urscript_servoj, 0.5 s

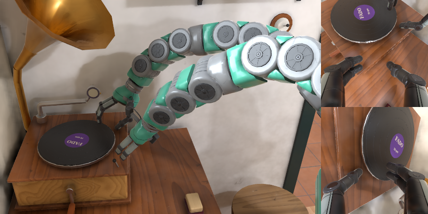R joints -22 15 19 14 1 16 -49, 850 -137 169, 47 34 -82, 66 48 57, 54, tips 0 -36 146, 12 35 147, -12 35 147. L joints -7 9 -15 24 48 9 65, 712 -19 181, 54 -16 -83, -29 -96 0, 54, tips 0 36 146, 12 -35 147, -12 -35 147. Camera 321 737 837, 31 -80 -52, -93 -36 0
servoj([-0.3810, 0.2681, 0.3276, 0.2374, 0.0110, 0.2797, -0.8522]) # right
rq_move(146) # right
set_thumb([0.000, -0.036, 0.146]) # right
set_index([0.012, 0.035, 0.147]) # right
set_middle([-0.012, 0.035, 0.147]) # right
servoj([-0.1241, 0.1501, -0.2681, 0.4173, 0.8332, 0.1569, 1.1401]) # left
rq_move(146) # left
set_thumb([0.000, 0.036, 0.146]) # left
set_index([0.012, -0.035, 0.147]) # left
set_middle([-0.012, -0.035, 0.147]) # left

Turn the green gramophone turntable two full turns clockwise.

servoj([-0.3886, 0.2727, 0.3246, 0.2319, 0.0195, 0.2821, -0.8474]) # right
set_index([0.012, 0.036, 0.146]) # right
set_middle([-0.012, 0.036, 0.146]) # right
servoj([-0.0147, 0.1727, -0.2856, 0.3730, 0.7897, 0.1845, 1.1737]) # left
